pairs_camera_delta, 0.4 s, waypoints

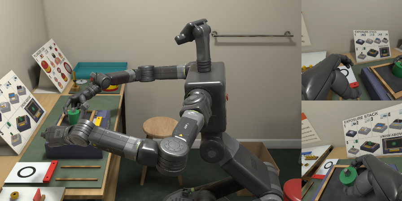R -366 64 1432, -7 90 -44, -100 -4 8, 50, tips 14 13 124, 24 79 126, 6 77 126, -10 43 56, -22 42 51. L -353 144 1177, -15 35 92, 98 17 10, 70, tips 15 -4 124, 24 -89 125, 6 -89 125, -10 -41 66, -21 -39 60. Base. Camera 831, 0 -90 -44

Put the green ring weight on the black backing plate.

R: position x=+2 y=-14 z=+5 rotation rx=+0.1 ry=+0.1 rz=+0.0 grip=+22 thumb thumb_x=+1 thumb_y=-10 thumb_z=+0 index index_x=+0 index_y=+12 index_z=+0 middle middle_x=+0 middle_y=+13 middle_z=+0 ring ring_x=+0 ring_y=-2 ring_z=+8 little little_x=+1 little_y=-2 little_z=+7 | L: position x=+0 y=+0 z=+0 grip=-1 thumb thumb_x=+0 thumb_y=-1 thumb_z=+0 index index_x=+0 index_y=+0 index_z=+0 middle middle_x=+0 middle_y=+0 middle_z=+0 ring ring_x=+0 ring_y=+0 ring_z=-1 little little_x=+0 little_y=+0 little_z=+0 | base forward=+0 left=+0 turn_left=+0.0
